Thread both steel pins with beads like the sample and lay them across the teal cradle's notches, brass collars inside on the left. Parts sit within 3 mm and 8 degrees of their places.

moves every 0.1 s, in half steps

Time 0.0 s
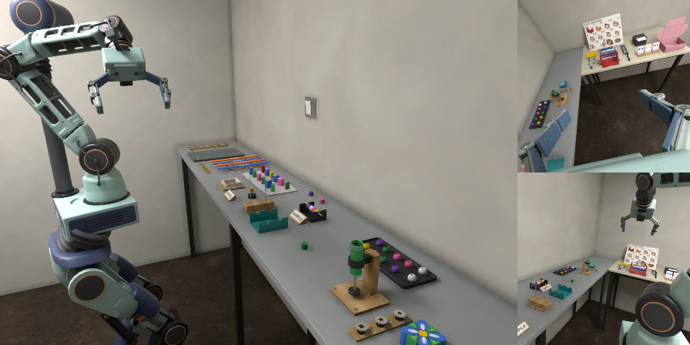C517 R428523452534565432410501456138e318493515

hold
B500499500
B499496500
B498492500
B497489500
B496485500
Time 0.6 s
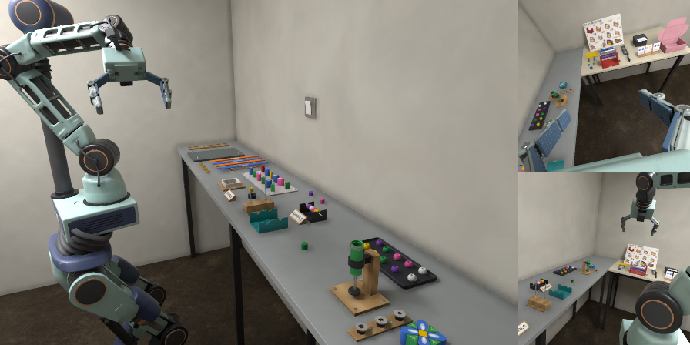C517 R429523449534565432410501456138e320493512

B495482500
B494478500
B494475500
B493472501
B492471501
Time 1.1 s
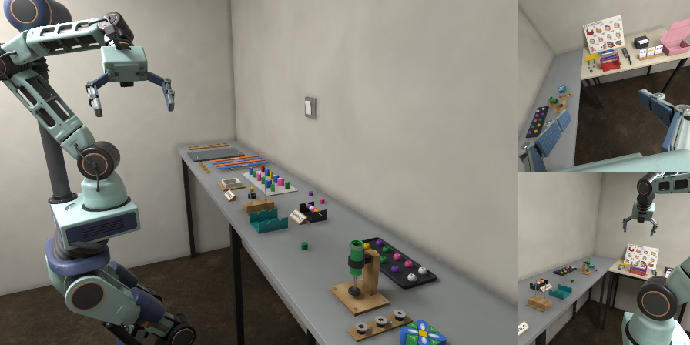C517 R434523437534565432410501455138e324493500

B491468500
B491466500
B491465500
B491463500
B490463500
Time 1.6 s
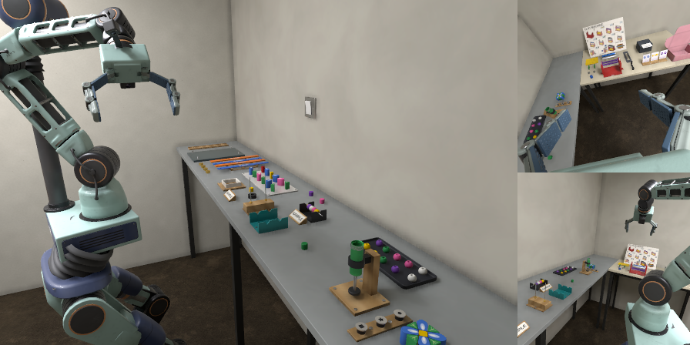C517 R441523419534565432410501455138e332493481

B490463501
B490463501
B490462500
B490462500
B491464500
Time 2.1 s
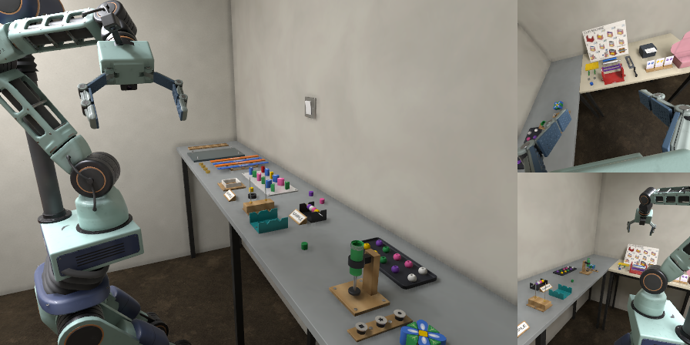C517 R449523399534565432411501455138e339493461

B491465500
B491467500
B492470501
B493472501
B493475500
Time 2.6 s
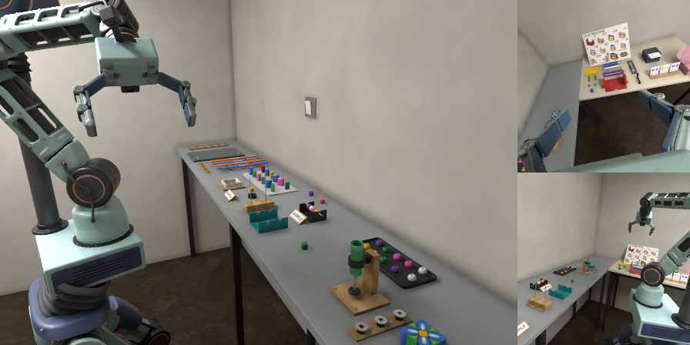C517 R456523382535565432411501455138e346493444

B494477500
B495480500
B496483500
B497487500
B497491500
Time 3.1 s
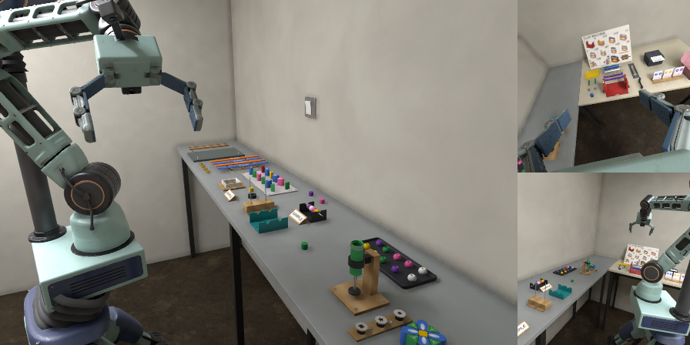C517 R460523372535565432411501455138e350493434

B498495500
hold
hold
hold
hold
hold
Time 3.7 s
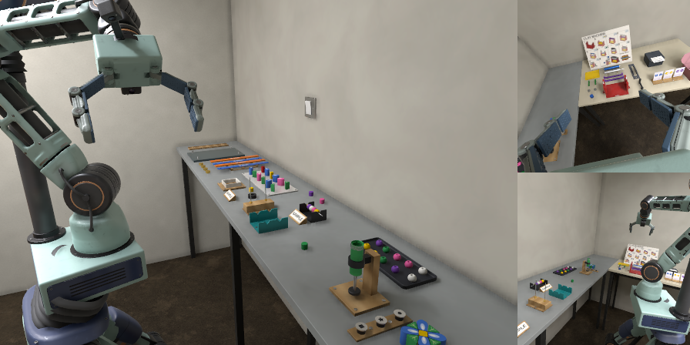C517 R460523371535565432411501455138e351493433

hold
R504504502502500498500
R510508507506502494500
R513512513510504493500
R519518517513506489500
R523524521517508485500e509496490
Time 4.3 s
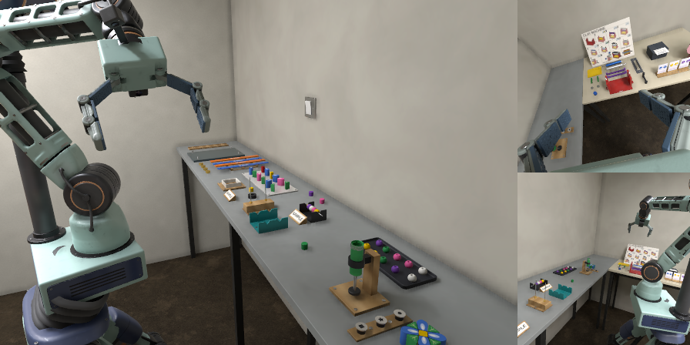C517 R463526373537567436410509458138e352492433

R529528528521508483500e509496486
R532532532525510481500e513496487
R536534538531514480500e515494489
R540538546535516478500e517494487
R539540550537520478500e517494487
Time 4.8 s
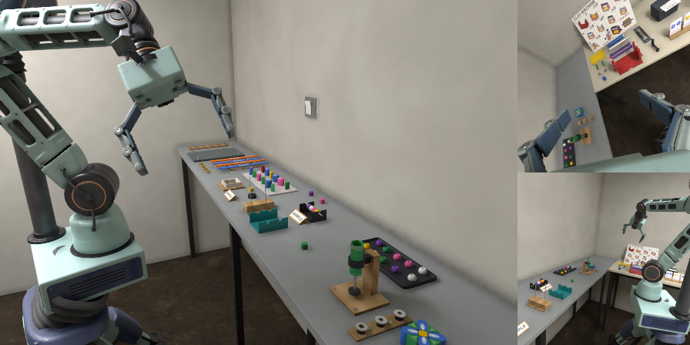C517 R472535383543575449410535476138e356490430

R541540556541522476500e519494487
R543542560547526476500e521492487
R543542566551530477500e523492485
R542542570553534479500e523492485
R540538574555536481500e525492487
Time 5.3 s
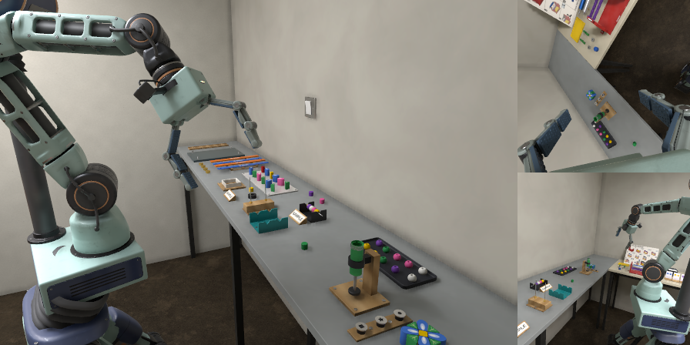C517 R484546400549582472420556522138e362488426

R542538578559540481500e527492487
R540536580563544485500e527492487
R538534582565548489500e531492488
R536528582567552491500e531492490
R534526582568556496500e530492492
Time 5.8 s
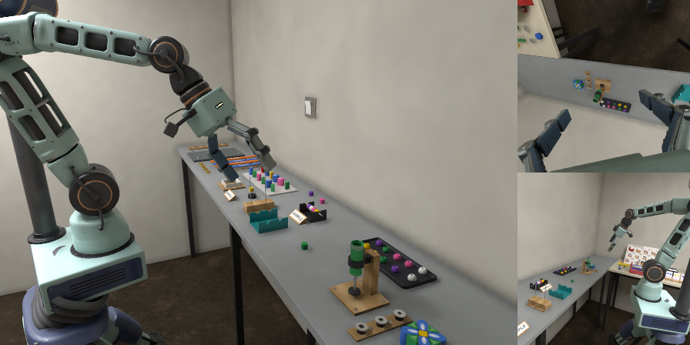C517 R495556422554584498451533581138e370485424

R532524578570558500500e530492492
R532522576570560502500e530492494
R530520574570564506500e530492496
R528518570570564510500e532494498
R529514564567564512500e530494500
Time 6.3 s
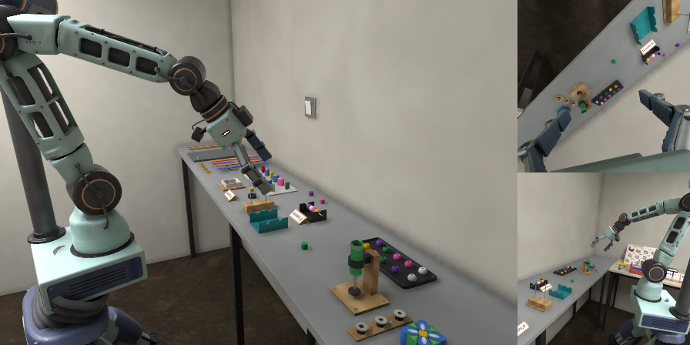C517 R504562443557580520509470595138e380483423

R527514557567566515500e530494502
R525514553567566517500e530494504
R528514547567568517500e530494508
R532512540565570519500e531494514
R539510528563572521500e537492524
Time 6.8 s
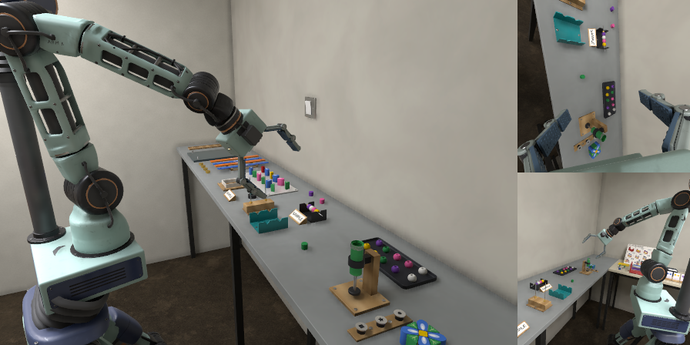C517 R512566456561573530564432536138e389481426

R551508515565578521500
R562506499561578519500
R567506483553574515500
R569508474548570510500
R566510469544566508500
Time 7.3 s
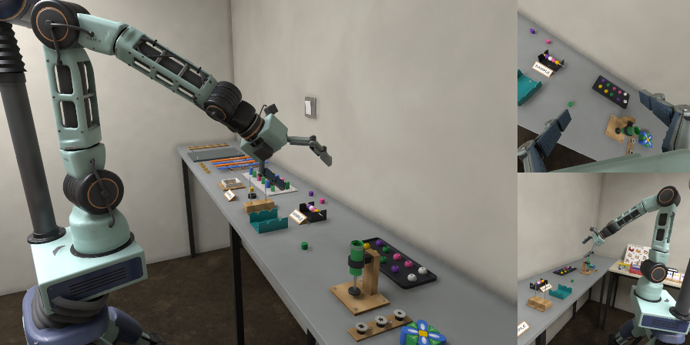C517 R529568454570569521568448448138e403479440

R560512469540562506500
R554514465536558504500
R550516465534554502500e546510536
R542518466530548500500e543510528
R536518466526544499500
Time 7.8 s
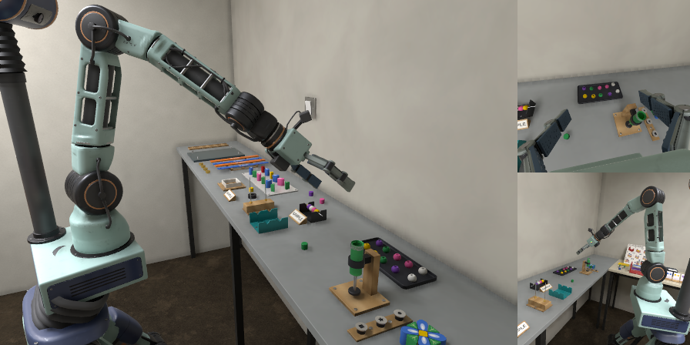C517 R544573444574567505528476407138e417481453

R532516472524540499500
R527516473522534497500
R521514475518530497500
R517512479514526499500
R515510485512520499500
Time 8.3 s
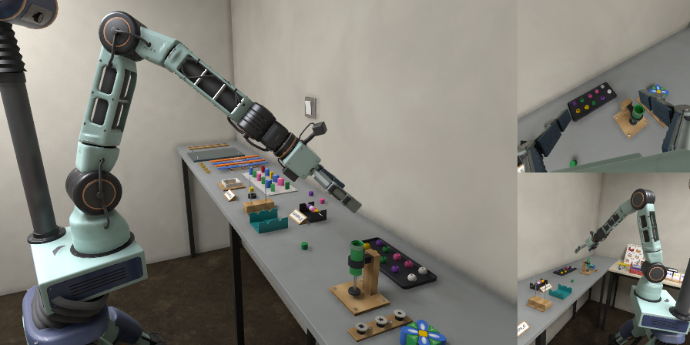C517 R550577437575565494496496400138e426484459

R511508489508514498500
R504504492504508500500
R502502498502502500500
R502500500
hold
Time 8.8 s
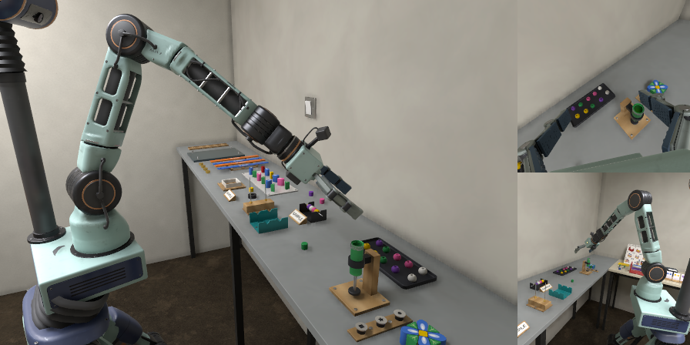C517 R552579435575565492489500401138e428485460

hold
hold
R512518503500502500460
R526538505500504500460
R540556510500506500460
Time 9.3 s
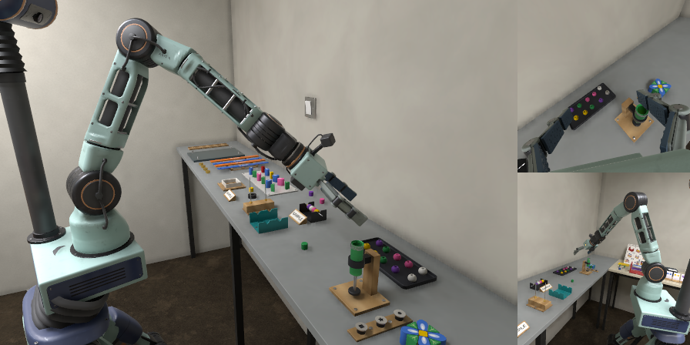C517 R556585436575566490487500401127e432487462

R544562510500506500460
R544562510500506498460
R544562510498506498460
R545564512498506500460
R546566510500506500460
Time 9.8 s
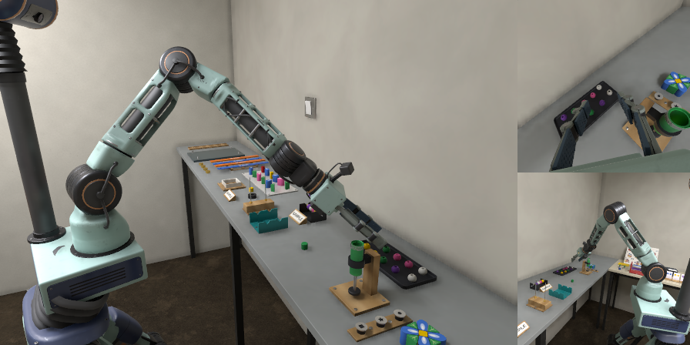C517 R568602438574566485481500402056e450502477

R542562508500506500464
R540560510500506500500
R532548510500506498500
R522534505
R510516503
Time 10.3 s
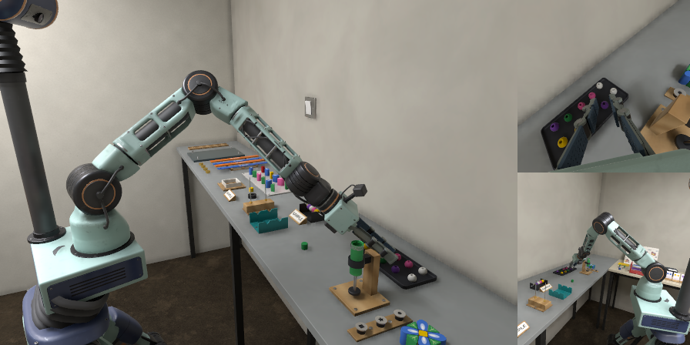C517 R576615440574565482477500403027e461517484

R504504500
hold
hold
R508518498
R516534499
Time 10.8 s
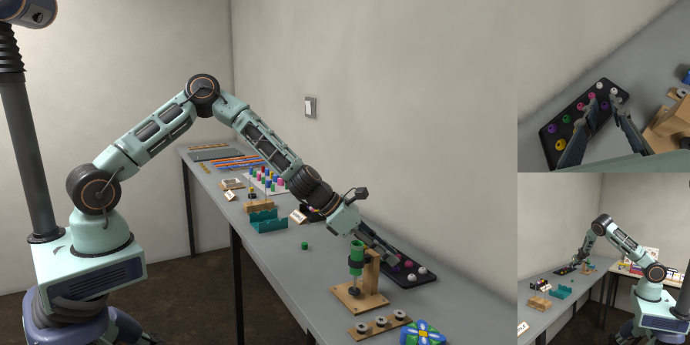C517 R578618440574565482477500403027e462519484

R518538501e520536509
R514528503e516530507
R508518500e510520505
R504512500e506514504
R500508500e504508504
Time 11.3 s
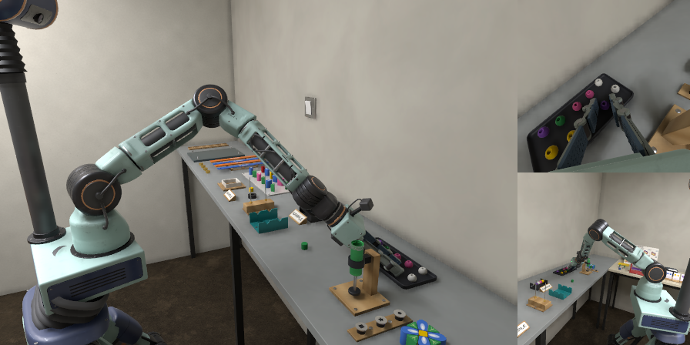C517 R581624440574565482477500403027e466526486

R500508500e502506504
Re502506504
R500506500500500502500
hold
hold
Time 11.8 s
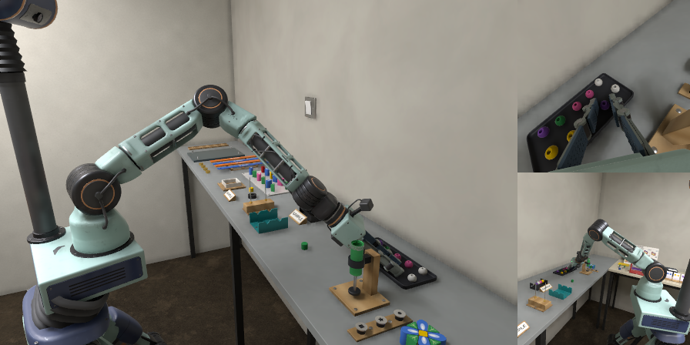C517 R581624440574565482477500403027e467527486

R500502500
R500498500500500502490
R500498500500500500488
hold
hold
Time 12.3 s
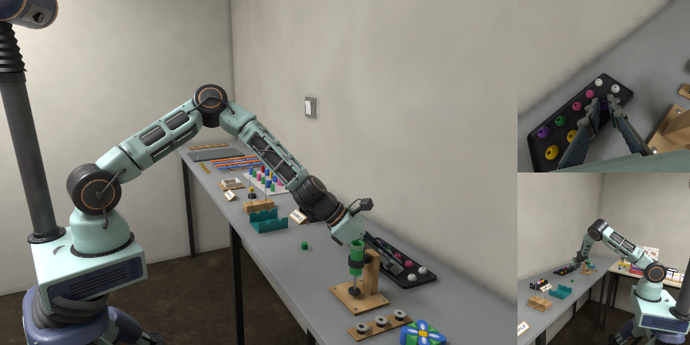C517 R581624440574565482477500403018e466526486

R500496500
R498476502500500500496
R494454504
R492448508
R492458508
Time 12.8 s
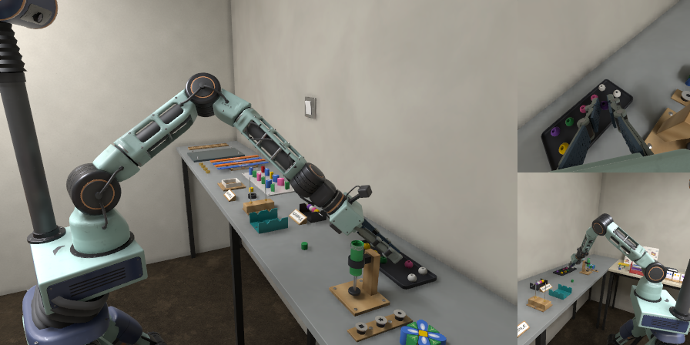C517 R579615441574565482477500403018e463519483

R496478506
hold
hold
R500500502
hold
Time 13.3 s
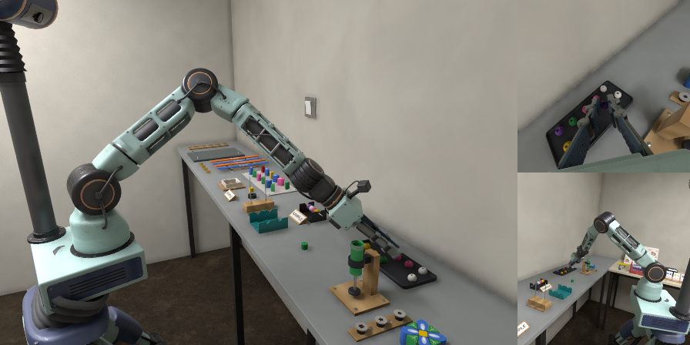C517 R579613442574565482477500403018e461516481

hold
R500500502
hold
hold
hold
R491478512500494500500
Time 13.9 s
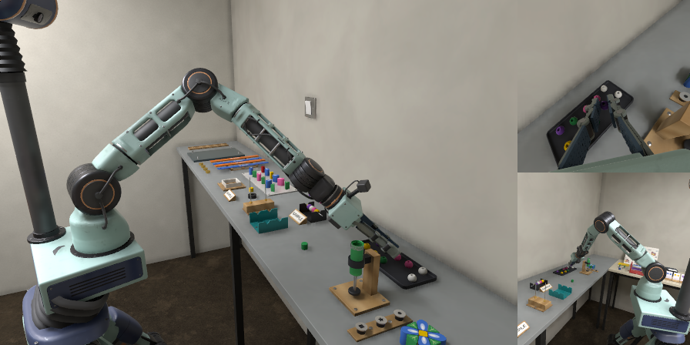C517 R579613442574565483477500403018e461515481

R481454523500488502500
R468432534500480502500
R462422540500474502500
R457420550500468502500e438424431
R455422552500466502500e437434433
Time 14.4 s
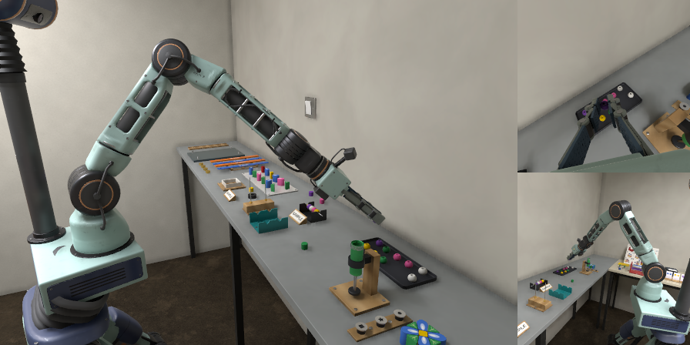C517 R570593454575566500500499400018e448498469

R451432556500466504500e440448451
R447440561500464504500
R445462565500464504500
R449482563500464504500
R449494561500462504500
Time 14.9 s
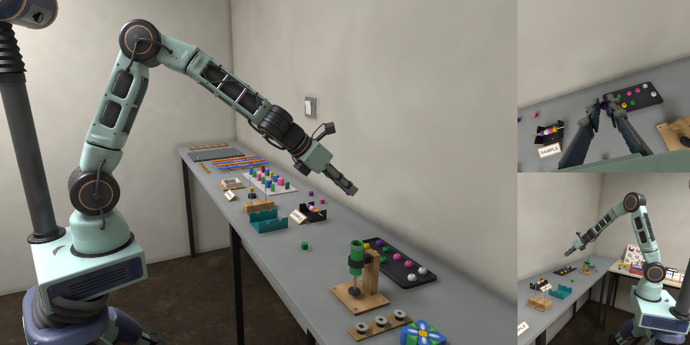C517 R556582471569568524533499406018e434487461

R451496560500462502500
R449498561500462502500
R447498565500464502500
R440498571502464500500
R438498571502466500500
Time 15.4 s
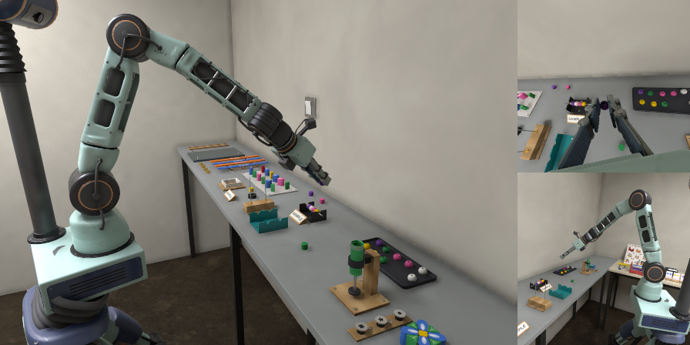C517 R541581490557568546563500423018e428485457

R445498565502466500500
R453498556502466500500
R457500552502464500500
R457500550502464498500
R457502550504464498500
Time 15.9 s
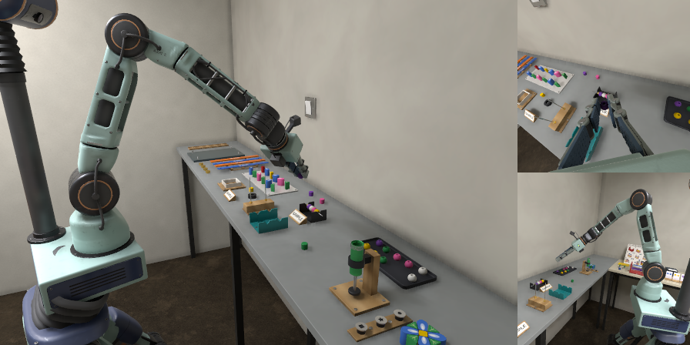C517 R528581505539567563585500448018e428484457

R459500548504468500500
R468500538502476500500
R477500527502482498500
R487500513
hold
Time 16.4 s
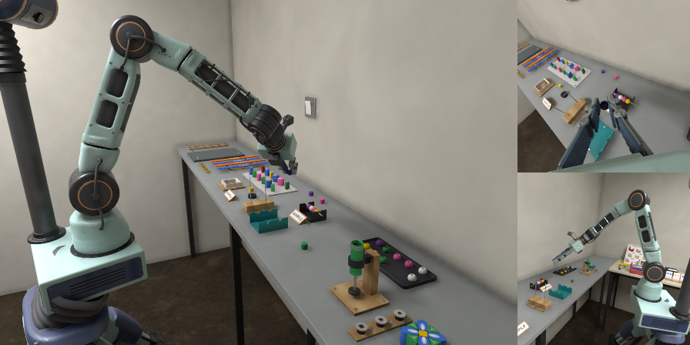C517 R522581513528565571593500463018e430485458

hold
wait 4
R502502498
hold
hold
hold
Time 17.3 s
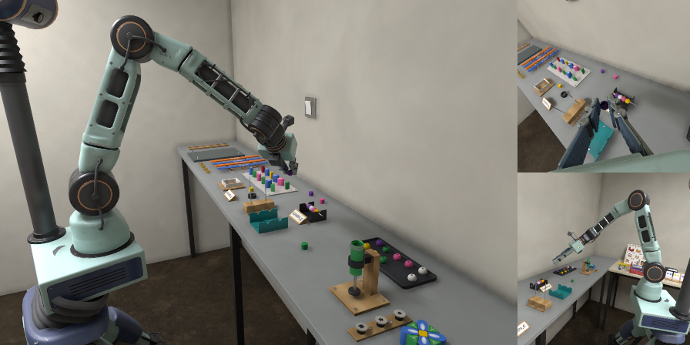C517 R522581513528565571593500463018e430485458

R483506517500496500500
R464514538500494500500
R447520557498492500500
R436524567500490500500
R434524569500490500500
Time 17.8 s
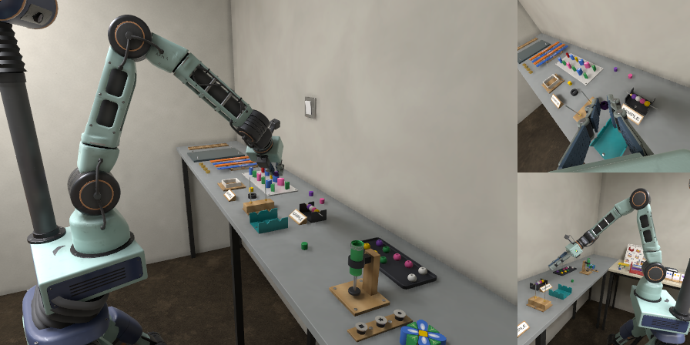C517 R510586526523565572595500469018e427485460

R439522565500490500500
R451518552500490500500
R466514534
R483506515
R496500504
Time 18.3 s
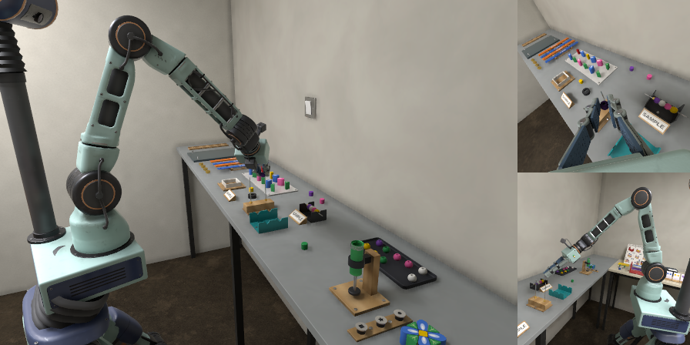C517 R500589536520565573597500474018e425484462

R500500500
hold
R502500504
R503500520
R506502540
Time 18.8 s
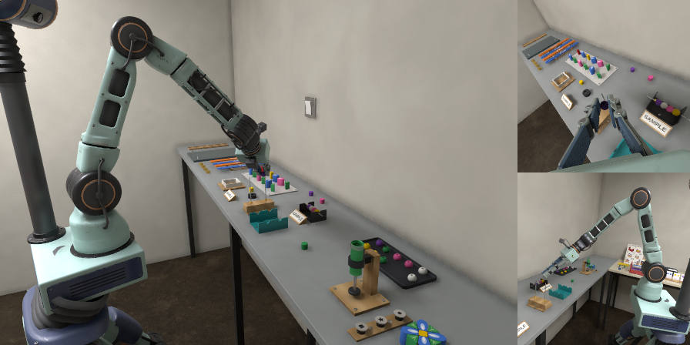C517 R501589539520565573597500474018e426485463

R507504550
R508504546
R504504532
R503506516
R502508506
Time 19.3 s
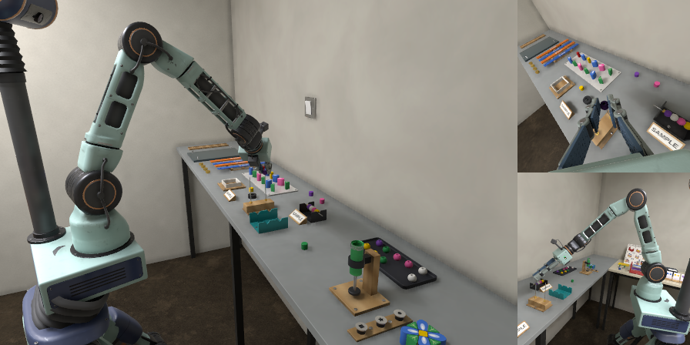C517 R502591548520566573597500474018e429487468

R500512504
R500520502e509508514
R502530502e515512519
R502550504e527520523
R504570502
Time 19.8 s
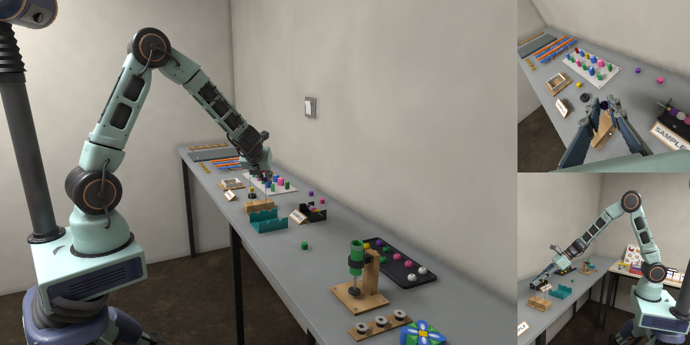C517 R503600549519566573597500474018e433490472

R504576502502500500500
R502568504
R500550502
R500534500
R502514500
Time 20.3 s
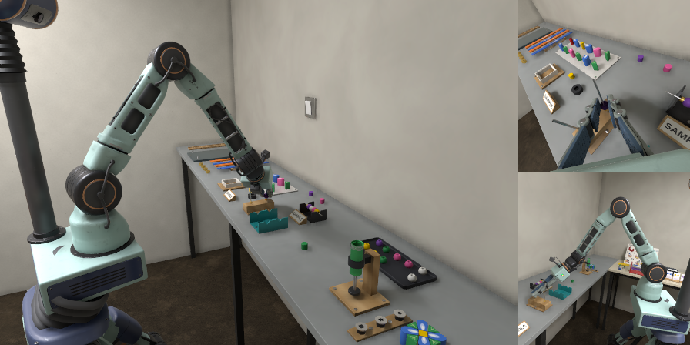C517 R503615549519565573597500474018e442497478

hold
R500500500
hold
hold
Re509498482
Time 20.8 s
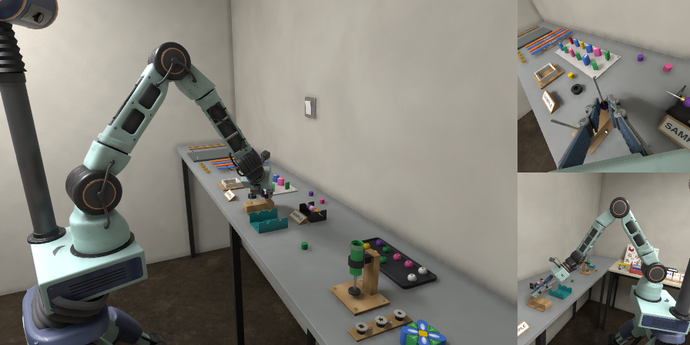C517 R503615549519565573597500474018e442498478

Re522498463
Re526498455
Re528500455
R502500500e528504453
Re528506453
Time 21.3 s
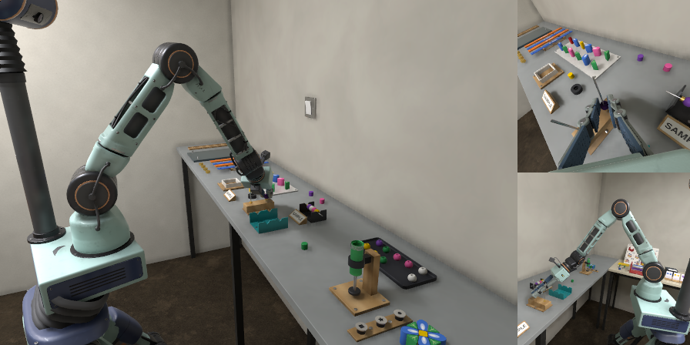C517 R503615549519565573597500474018e449498467

Re528508453
Re528510453
Re529514451
Re531516450
R504500500500500498500e531520450
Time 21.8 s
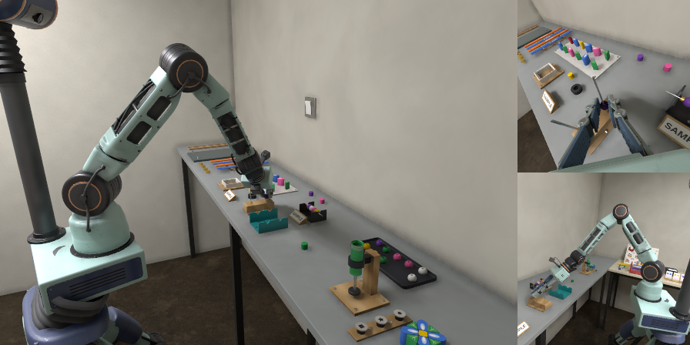C517 R503615549519566573597500475018e457501454

Re531522450
Re531524452
R506500498e528526455
Re522524463
Re517520473
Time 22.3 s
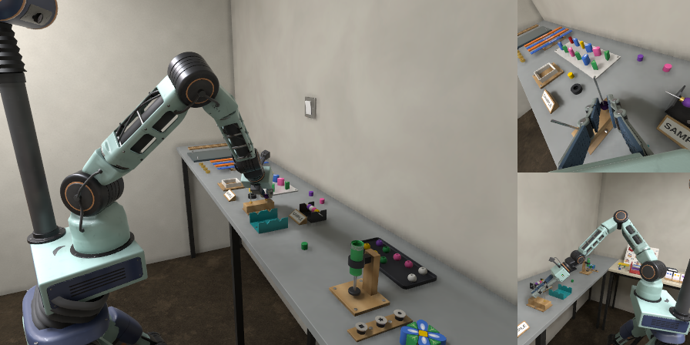C517 R502615549519566573597500475018e464507441

Re513516479
Re511512485
R506500500500502498510e506508492
R506500498502502498509e500502500
Re498498504
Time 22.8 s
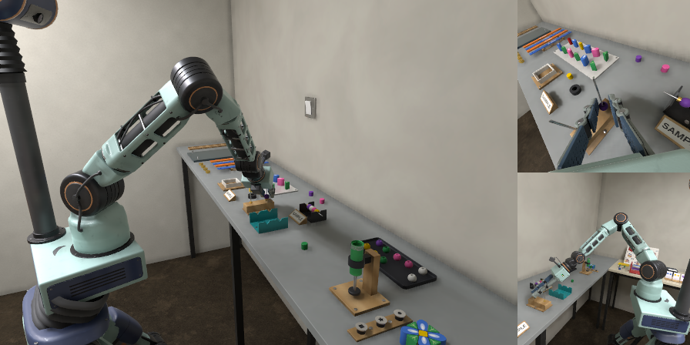C517 R503615549519565573597500475027e466510437

R502502500500500500500
R498494492
R493476476
R498454458500506500500
R515434445498518502500
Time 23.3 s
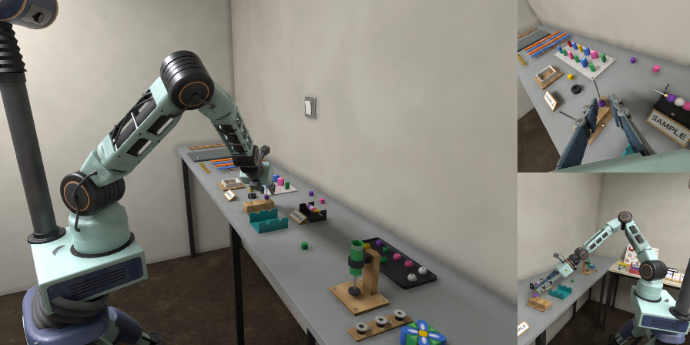C517 R503608542522566572596500471027e463507431

R529422443498526502500
R539420444498532502500
R547424440498536502500
R551432437498536502500
R551446435498536502500
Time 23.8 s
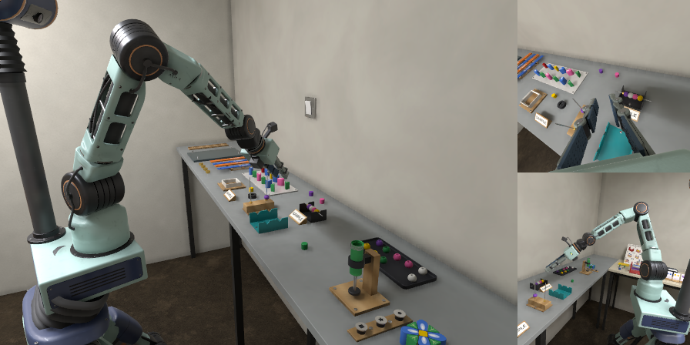C517 R515587525543568560581500442027e442492425

R547464442498536502500
R543478450500536500500
R541486452500536500500
R539488450500536500500
R536492454498532500500
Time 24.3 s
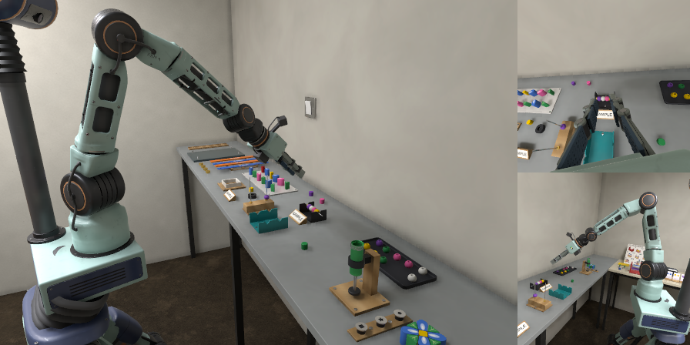C517 R526583511559569542557501418027e427484439

R534494456498530500500
R532496458500528500500
R530496460500526500500
R532498458498526500500
R537498452498528500500e496502540
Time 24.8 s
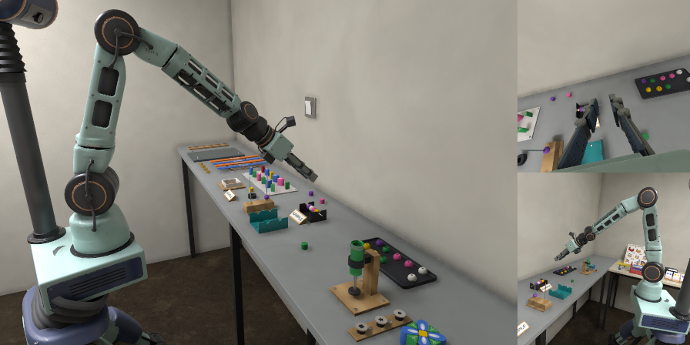C517 R535582499568569525535500406027e422482452

R541498446500534500500e502506536
R547498438500538500500e508508534
R547500438498540500500
R549498438498540498500
R547498440500538498500
